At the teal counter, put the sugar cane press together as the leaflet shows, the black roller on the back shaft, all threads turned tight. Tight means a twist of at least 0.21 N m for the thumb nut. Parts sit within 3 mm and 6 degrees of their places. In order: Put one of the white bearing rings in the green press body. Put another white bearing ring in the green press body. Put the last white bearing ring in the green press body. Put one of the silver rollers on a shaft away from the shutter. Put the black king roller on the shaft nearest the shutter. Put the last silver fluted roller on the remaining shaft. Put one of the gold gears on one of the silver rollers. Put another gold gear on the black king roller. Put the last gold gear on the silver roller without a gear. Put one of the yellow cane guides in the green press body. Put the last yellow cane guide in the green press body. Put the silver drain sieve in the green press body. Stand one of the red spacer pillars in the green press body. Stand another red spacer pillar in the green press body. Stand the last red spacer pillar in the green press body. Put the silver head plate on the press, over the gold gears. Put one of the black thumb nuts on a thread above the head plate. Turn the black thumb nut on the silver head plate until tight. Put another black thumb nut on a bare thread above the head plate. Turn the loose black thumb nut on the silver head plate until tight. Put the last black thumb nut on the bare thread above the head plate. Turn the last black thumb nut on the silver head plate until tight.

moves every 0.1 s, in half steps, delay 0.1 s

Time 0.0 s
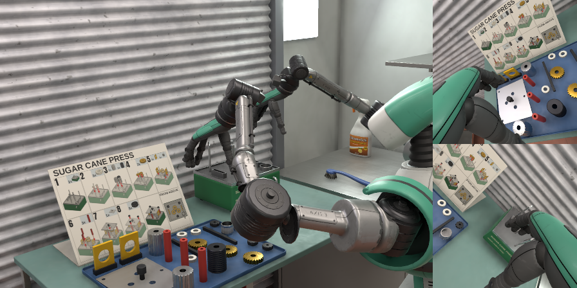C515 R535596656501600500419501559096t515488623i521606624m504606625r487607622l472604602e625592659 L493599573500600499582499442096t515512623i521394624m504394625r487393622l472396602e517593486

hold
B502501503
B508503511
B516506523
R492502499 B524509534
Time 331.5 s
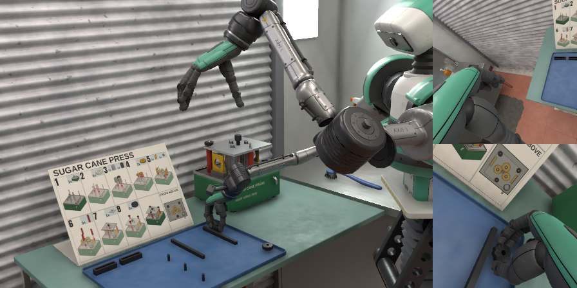C515 R493676653500600500437500577025t515524624i524564625m506565625r490541560l479541554e588613664 L495550529501600500600499493096t515512623i521394624m504394625r487393622l472396602e556559478

R500496500r500501497l500500498
R500476500
R501450504
R500420514500498498500r500501499l500501499
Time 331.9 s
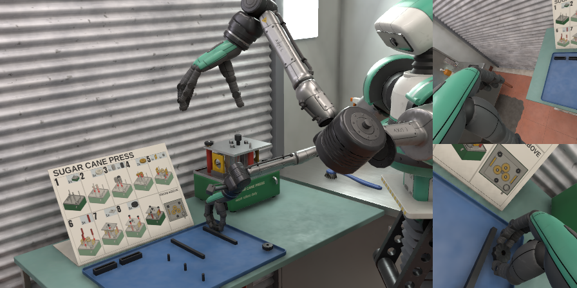C515 R493673653500600500437500577025t515524624i524564625m506565626r490542557l478541552e588612665 L495550529501600500600499493096t515512623i521394624m504394625r487393622l472396602e556559478

R499402529500496498500
R499396549500492500500t500511498i499496499m500493497l500501499
R502402567500486500500t500513497i499495499m500492497r500501499e514456556
R502410581500484500500
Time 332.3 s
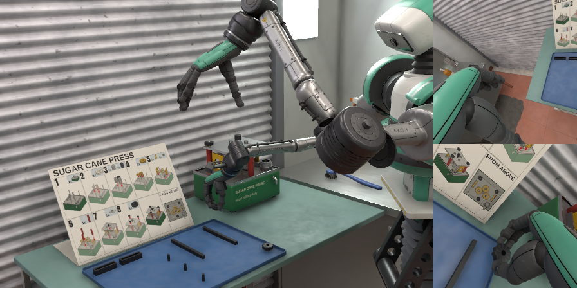C515 R493654660500600500434500575025t515524624i524564625m506565625r490542556l478542551e590606674 L495550529501600500600499493096t515512623i521394624m504394625r487393622l472396602e556559478

R502414589500484500500
R500418591500484498500
R502418591500482498500
R504422591500482500500
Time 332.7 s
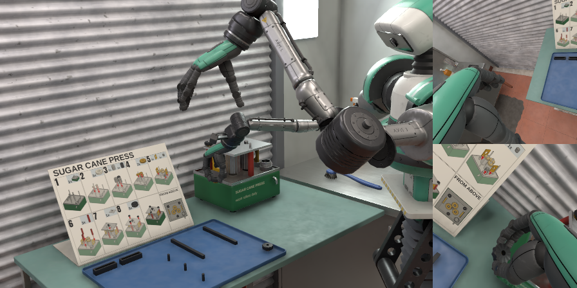C515 R493637678501600500425500567025t515524624i524564625m506565625r490543556l478542551e594597683 L495550529501600500600499493096t515512623i521394624m504394625r487393622l472396602e556559478

R509424594500484500500
R511428598500484500500
R516432599500482500500
R522440602500480500500
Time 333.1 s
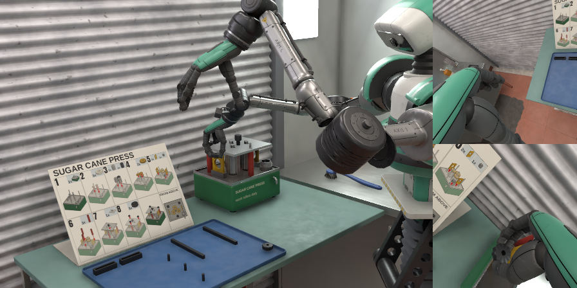C515 R494622697501600500418501557025t515524624i524564625m506565625r490543556l478542551e598589690 L495550529501600500600499493096t515512623i521394624m504394625r487393622l472396602e556559478

R528444603500480502500e529458527
R535452606500480502500
R541462606500480500500
R548470607500480500500
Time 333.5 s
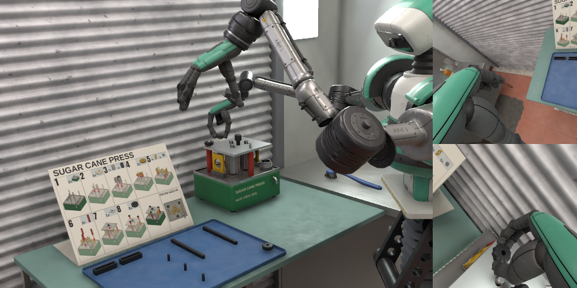C515 R499612716501600500411500546025t515524624i524564625m506565625r490543556l478542551e603583694 L495550529501600500600499493096t515512623i521394624m504394625r487393622l472396602e556559478

R553478606500478500500
R555482606500478502500
R555484602502478502500
R548496589502482500500
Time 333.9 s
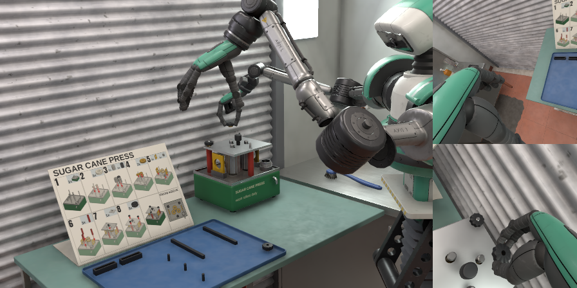C515 R511607740500600500405500531025t515524624i524564625m506565625r490543556l478542551e606577696 L495550529501600500600499493096t515512623i521394624m504394625r487393622l472396602e556559478

R537510571502486500500
R521512541500492500500
hold
hold
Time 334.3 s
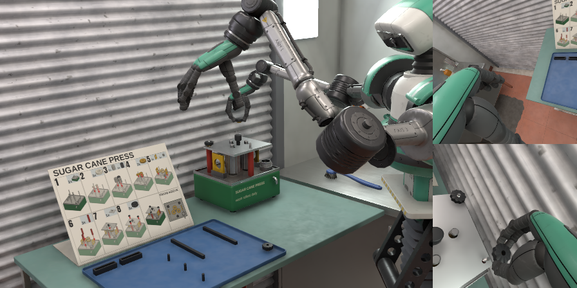C515 R517608752500600500403500523025t515524624i524564625m506565625r490543556l478542551e603576695 L495550529501600500600499493096t515512623i521394624m504394625r487393622l472396602e556559478

hold
R500498500502500500500
R500502500
R500512498502500500500
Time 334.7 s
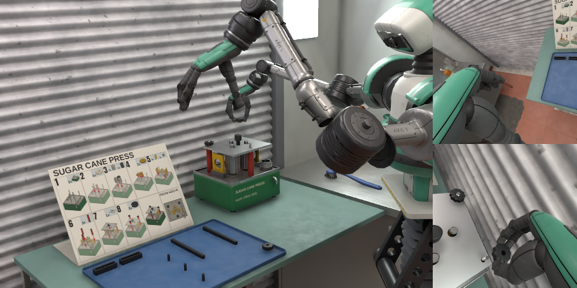C515 R517608752500600501403500523025t515524624i524564625m506565625r490543556l478542551e603576695 L495550529501600500600499493096t515512623i521394624m504394625r487393622l472396602e556559478

R502522498502500500500
R501528496504500501500
R501530496
R501530494504500501500
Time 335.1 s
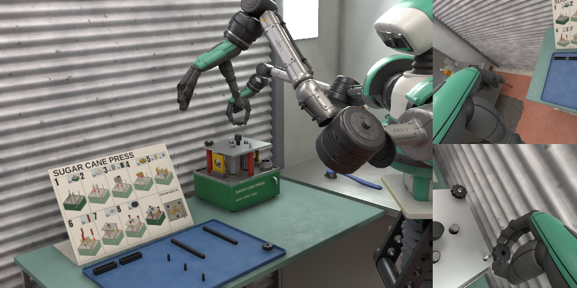C515 R517613752500600503403499523025t515524624i524564625m506565625r490543556l478542551e606578696 L495550529501600500600499493096t515512623i521394624m504394625r487393622l472396602e556559478

R501526496
R502518500
R500510502
R498506502
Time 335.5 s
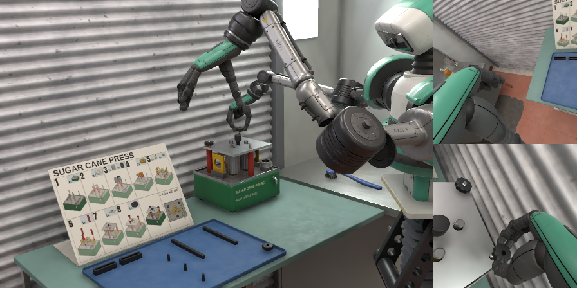C515 R518617752500600505403498523025t515524624i524564625m506565625r490543556l478542551e608579696 L495550529501600500600499493096t515512623i521394624m504394625r487393622l472396602e556559478

R496506503
R497506505
R498506502
R500506500
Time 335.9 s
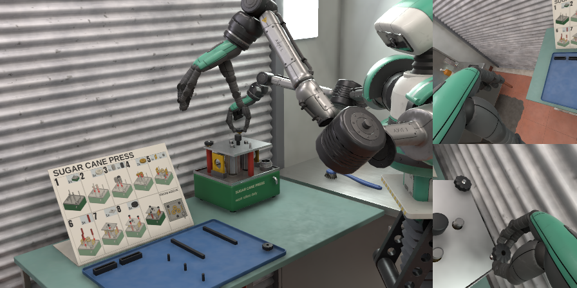C515 R517619752499600504403498523025t515524624i524564625m506565625r490543556l478542551e606580696 L495550529501600500600499493096t515512623i521394624m504394625r487393622l472396602e556559478

R502506500t499511498i500496499
Rt499509498i500497499m500493497
hold
hold
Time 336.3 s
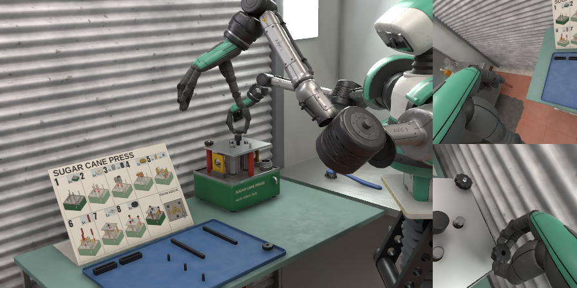C515 R517620752499600505403498523025t515524624i524564625m506565625r490543556l478542551e607580696 L495550529501600500600499493096t515512623i521394624m504394625r487393622l472396602e556559478

R500506500502500500500
R500512500
R502514500502500500500
R502512500502500502500
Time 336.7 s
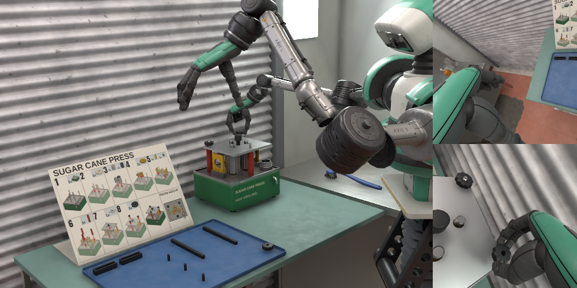C515 R517621752500600505403498523025t515524624i524564625m507564625r490543556l478542551e607581696 L495550529501600500600499493096t515512623i521394624m504394625r487393622l472396602e556559478

hold
R502504502502500500500
Rt500511498
R500502502t500512498i499496499m499492497
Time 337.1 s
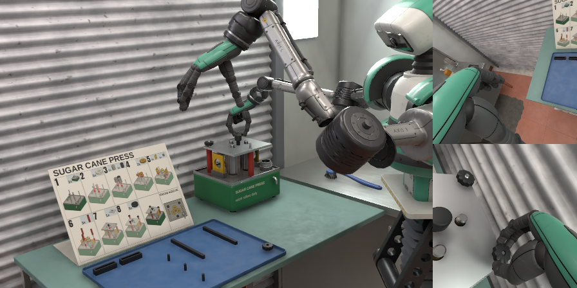C515 R517622752499600507403498523025t515524624i524564625m507565625r490543556l478542551e608581696 L495550529501600500600499493096t515512623i521394624m504394625r487393622l472396602e556559478

Rt500513498i499495499m499491497
hold
R502502502496520501500t501516496i499494498m500490496
R505504503492556499500t501517495i499493498m500489495e517504503
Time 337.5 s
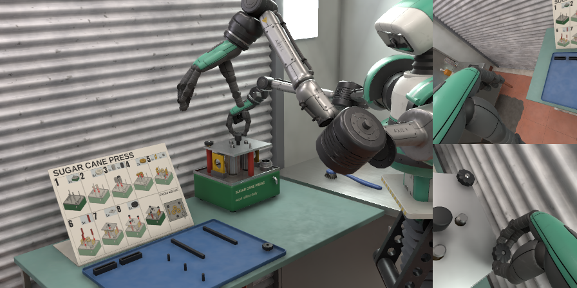C515 R517622752499600507403498523025t515525625i524564625m506565625r490543556l478542551e608581696 L495550529501600500600499493096t515512623i521394624m504394625r487393622l472396602e556559478

R505504505490588500500e509520496
R505502503492608501500t501516496m499488495e490532488
R505504503496620501500
R504502501500626500500
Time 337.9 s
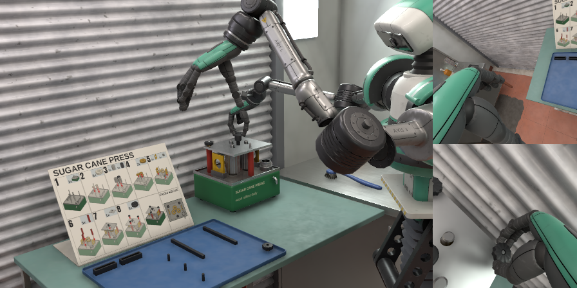C515 R517622752500600500434500575024t515526624i524564625m506565625r490543556l478542551e607585694 L494550529501600500600499493096t515512623i521394624m504394625r487393622l472396602e556559478

R504502501502624500500
R502502500502610498500
R502502500502594498500
R502502500500582498500t500513497i498494498m500492497
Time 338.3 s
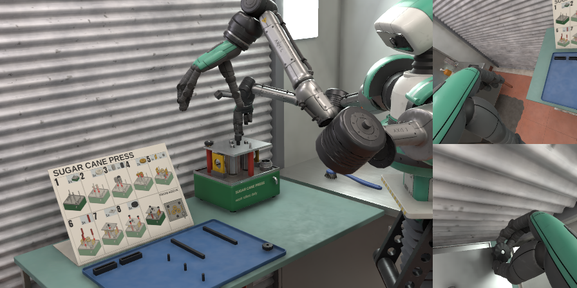C515 R518622753500600500508500600024t515525624i524564625m506564625r490543556l478542551e588585686 L494550529501600500600499493096t515512623i521394624m504394625r487393622l472396602e556559478

R502500500500554498500t500505499i499498500m500497499
R502500498502520498500t501500500i500501500m500501500
R502502500502476498500t501499500i501502500m500501500
R504502501500442500500t501498500i500502500m500501500
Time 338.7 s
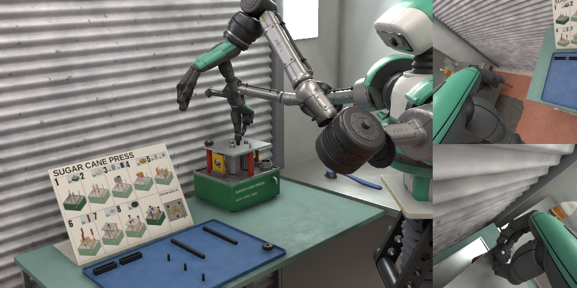C515 R518623752501600501536499593027t515524624i524565625m506566625r490543556l478542551e582581682 L494550529501600500600499493096t515512623i521394624m504394625r487393622l472396602e556559478

R504502501498418500500t500498500i500502500m500502500
R502498500498402500500t499497500i500503500m500503500
R500498498500390500500e604502547
R500496498500384500500t499500500i500503500m500503500r500499501l500499501
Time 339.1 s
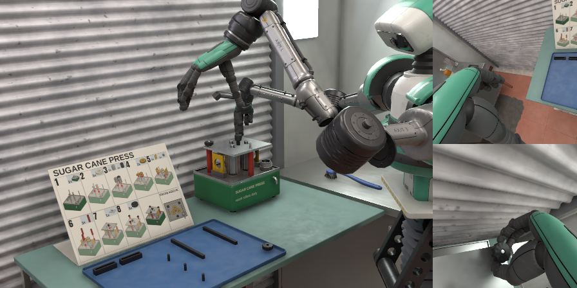C515 R518623753501600501479500598032t515521624i525568625m506568625r490543556l478542551e601587691 L495550529501600500600499493096t515512623i521394624m504394625r487393622l472396602e556559478

R500496498498384500500t500501500i500503500r500499502l500500503
R500494500498390502500t500502500i499502500r500498506l500500503
R498494502499396504500t500503500i499498500m500499500r500498509l501498508
R498494502499412504500t500506500i499495500m500496500
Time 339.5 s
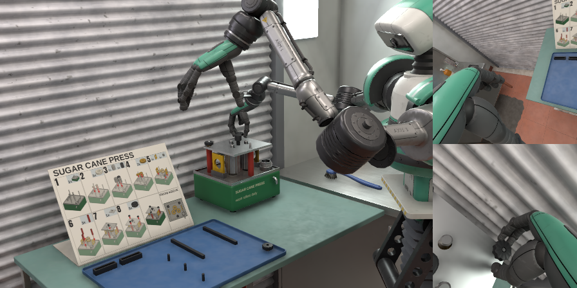C515 R518623752502600501416501555034t515522624i524571625m506570625r490541560l478541554e608584695 L495550529501600500600499493096t515512623i521394624m504394625r487393622l472396602e556559478

R498496500498430502500t500506500i499500500
R498498500500444500500t500505500i500501500m500496500
R500498502500448500500t500501500i500498500m501500500
R500498498500456502500t500507498i500494499m500497499r500500499l500500499
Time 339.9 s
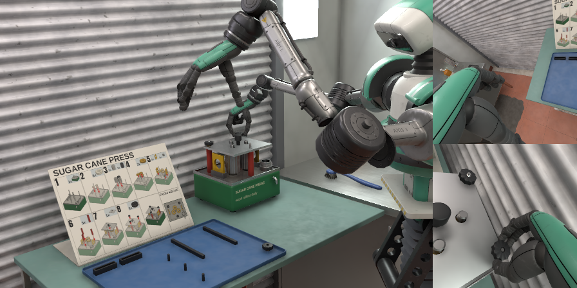C515 R518623753501600501401501510027t515526625i523570626m506567625r490540566l479539560e597580692 L495550529501600500600499493096t515512623i521394624m504394625r487393622l472396602e556559478

Rt501514496i499490498m500495498r500500497l500500497
R500498498502502500500t501517495i499490498m500493497l501500497
R502498500500528498500r500500497
R502498500500544500500t501512497i499494499m500495499r500500497l501501497e557550512
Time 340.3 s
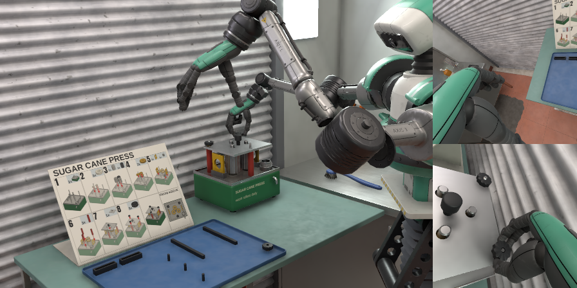C515 R518623753501600501400501499024t514528624i524568625m506566624r490540563l479539557e596579692 L494550529501600500600499493096t515512623i521394624m504394625r487393622l472396602e556559478

R502500498500550500500
R500500498500554500500t503512497r500500497e536542500
R500500498500572500500i499493498m500494498r500500497l500500498e520552488
R500500500500598500500t503513497i499492498l500500498e509552482
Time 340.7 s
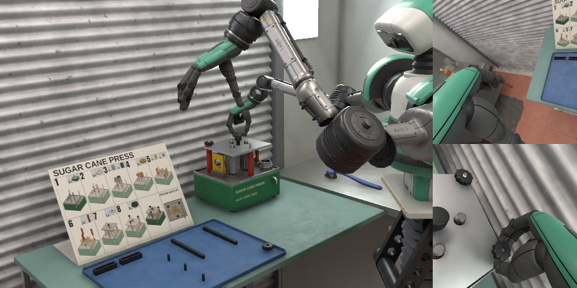C515 R518623752501600501406501535025t514528624i524568626m506566625r491540560l479540555e604589692 L495550529501600500600499493096t515512623i521394624m504394625r487393622l472396602e556559478

R500500500500616500500t503515496i499492498m500493498r499501498l500500498
R500500500502620500500t503517495i499491498m499493497l500501498
R500500500502620500500
R498500502500620500500r500501499
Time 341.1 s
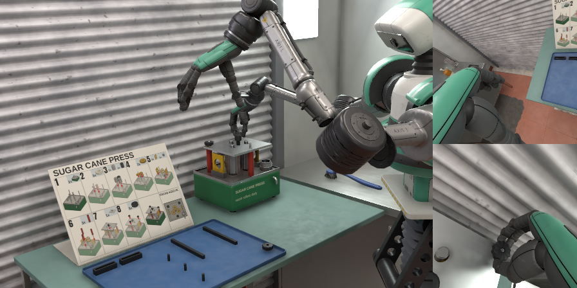C515 R518623752500600501458500591024t515527624i524567626m506565625r490541557l479541552e599593688 L495550529501600500600499493096t515512623i521394624m504394625r487393622l472396602e556559478

R498500502500602500500m500494498r500501499l500501499
R498500502502580498500
R498500502502566498500
R498498502500560498500t504516496i499494498m500496498r500501499
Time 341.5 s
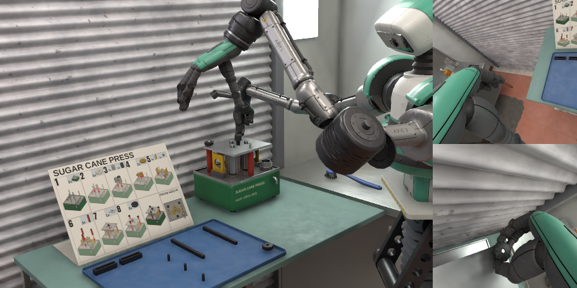C515 R518623752499600501522499597024t513526624i524566625m506565624r490542556l478542551e582586681 L495550529501600500600499493096t515512623i521394624m504394625r487393622l472396602e556559478

R500498502500540498500t502507499i499498500m500498500
Rt501500500i500501500m500501500r500499500
R500500502502486498500t501499500i500501500m500501500r500499501
R502500502500460498500t501499500i500502500m500502500
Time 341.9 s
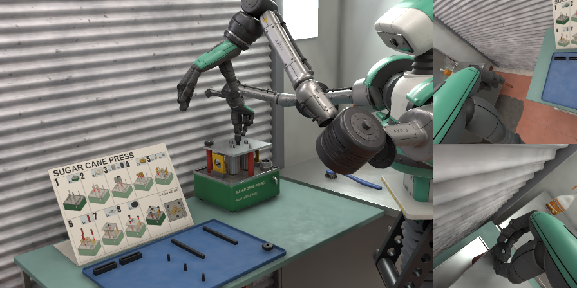C515 R518623752500600501544499590027t512525625i524567626m506566625r490542556l478542551e577580678 L494550529501600500600499493096t515512623i521394624m504394625r487393622l472396602e556559478

R504500501500444498500t501498500i500503500m500502500
R504500501498438500500t500498500i500504500m500503500
R502500500498420500500t500498500
R502498500498398498500
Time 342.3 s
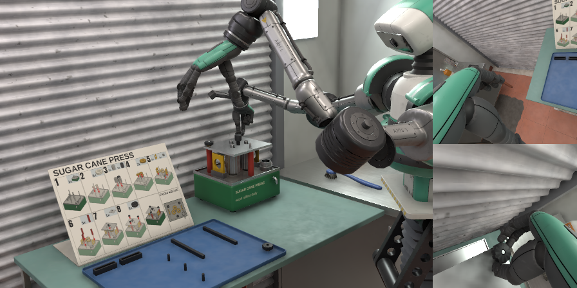C515 R518623753500600501507499600032t514522625i524570625m506569625r490541557l478542551e591592684 L495550529501600500600499493096t515512623i521394624m504394625r487393622l472396602e556559478

R502498500500382498500i500501500r500500502l500499502
R502498500500378500500t501500500m500501500l501498503
R500498500498382502500t501501500r500499506l501498505
R498498500498386502500t501502500i500499500m501501501r500499508l501498507e511468518
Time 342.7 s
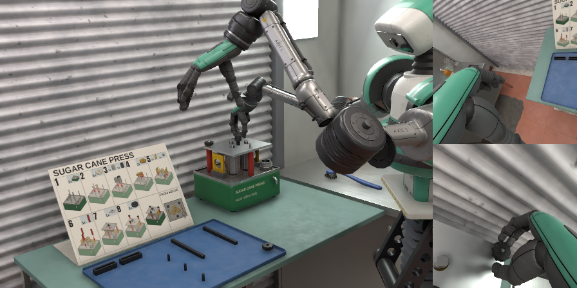C515 R518623752501600501433500575034t514521625i524571625m506570625r490541559l478540553e604593690 L495550529501600500600499493096t515512623i521394624m504394625r487393622l472396602e556559478

R498498500498402502500t501506500i500495500m501496501
R500496502500426502500t500506500
R498498500500442502500t500506500i500495500m500495500
R500498500500448500500t500501500i499499500m500499500
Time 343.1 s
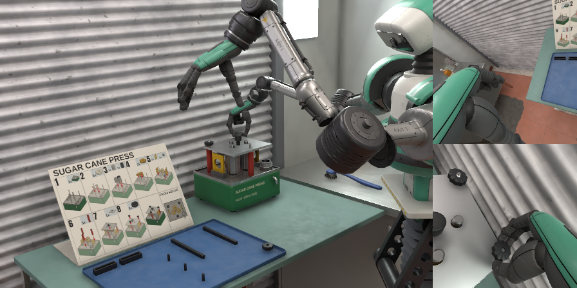C515 R518623753501600501403501523027t515526625i524568626m507567626r490540566l479539559e599586691 L495550529501600500600499493096t515512623i521394624m504394625r487393622l472396602e556559478

R500498500500452500500t500508498i499496499m500496498r500500499l500500499
R500498498500468500500t501514496i499493498m500494497r500500497l500500498
R500498500500488500500t501518494i499490497m499492496l501500497
R500498500500514500500t501517495m499492497r500500497
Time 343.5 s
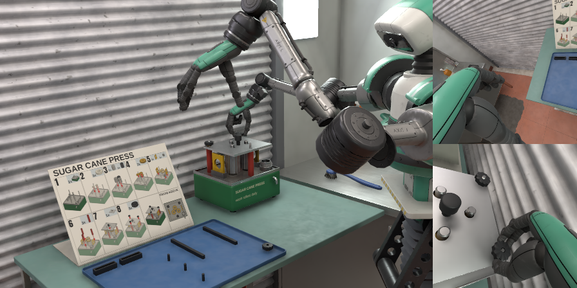C515 R518623753501600501400501495025t516527624i524568625m507566625r490540564l479539558e591577690 L494550529501600500600499493096t515512623i521394624m504394625r487393622l472396602e556559478

R502498500500536500500t501518495r500500497l501501497
R502498498500548500500m500493498r500500497
R502498500500552500500r500500497l500500498
R500500500500558502500i498491498r500500497l500500498e529548493
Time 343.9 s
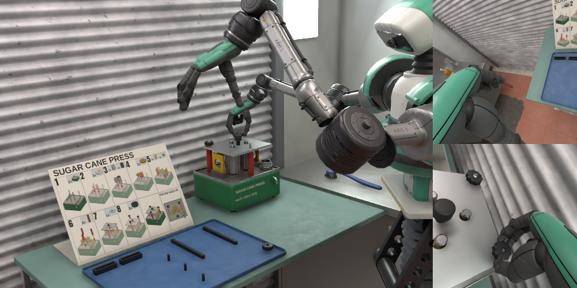C515 R518623752501600501402501520024t514528624i524567625m506566625r490540561l479540555e601587691 L495550529501600500600499493096t515512623i521394624m504394625r487393622l472396602e556559478

R500500500500582500500e515554481
R500500500500606500500
R500500500500618500500r500501498l500501498
R500500502502620500500
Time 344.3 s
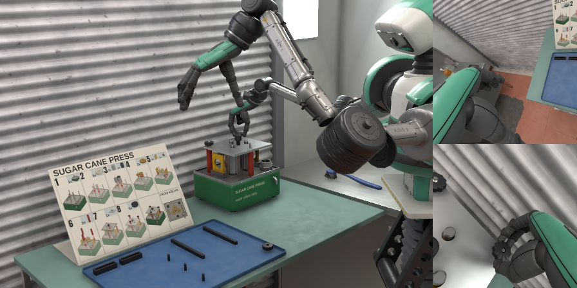C515 R518623752501600500430500572024t514528624i524567625m506566625r490540558l479540553e602595688 L495550529501600500600499493096t515512623i521394624m504394625r487393622l472396602e556559478

R500500502502622500500
R498500502502614500500r499501499l500501499
R498500502500594498500
R500500502500574498500
